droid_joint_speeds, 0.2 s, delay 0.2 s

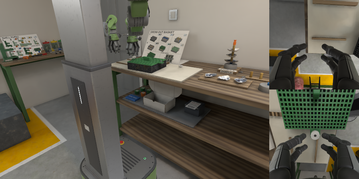R joints -49 47 10 46 133 130 -3, 469 250 915, 0 0 -100, -100 -9 0, 42, tips 19 -29 147, 18 29 147, -18 28 146, -18 -28 147. L joints 35 -15 87 34 51 -136 107, 433 446 925, -1 0 -100, 2 -100 0, 41, tips 18 28 147, 18 -29 147, -18 -29 147, -18 29 147. Torso joints 721. Base. Camera -502 -716 1180, 65 65 -40, 69 -72 -6

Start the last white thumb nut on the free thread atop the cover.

[0.41, -0.54, 0.55, 0.16, -0.30, 0.41, -1.26, 0.66, 0.000, 0.000, 0.000, 0.000, 0.000, 0.000, 0.000, 0.000, 0.000, 0.000, 0.000, 0.000, 0.01, 0.01, -0.01, 0.00, 0.00, 0.00, -0.01, 0.68, 0.000, 0.000, 0.000, 0.000, 0.000, 0.000, 0.000, 0.000, 0.000, 0.000, 0.000, 0.000, 0.000, 0.000, 0.000, 0.00]
